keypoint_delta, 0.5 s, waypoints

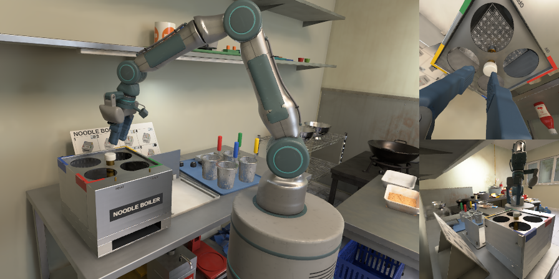R -315 286 936, -28 96 7, -29 -1 -96, 30. Base. Camera 602, 2 27 96, 100 -6 0

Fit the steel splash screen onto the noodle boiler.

R539529625603510431552507468 B500500500
